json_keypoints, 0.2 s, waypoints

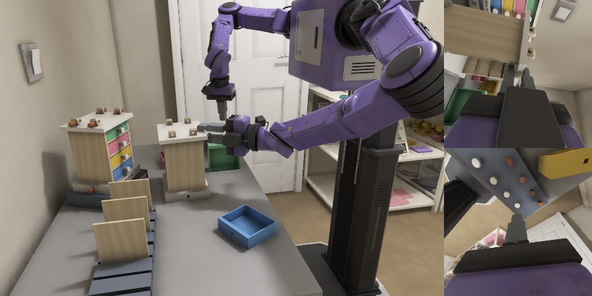R 365 -178 118, -8 -15 -98, 88 -48 0, 0. L 464 148 170, 86 -50 0, 0 0 100, 19. Base. Camera 520 936 428, -12 -92 -36, -99 14 -3
{"right": {"points": [375.1, -160.0, 236.3, 356.3, -173.6, 118.1, 373.9, -183.2, 118.1]}, "left": {"points": [360.6, 208.9, 169.9, 464.2, 148.4, 189.6, 464.3, 148.4, 150.3]}, "base": [0.0, 0.0, 0.000]}

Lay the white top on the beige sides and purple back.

{"right": {"points": [375.1, -160.0, 236.3, 356.3, -173.5, 118.1, 374.0, -183.2, 118.1]}, "left": {"points": [349.5, 215.6, 170.0, 453.2, 155.1, 192.0, 453.2, 155.2, 147.7]}}
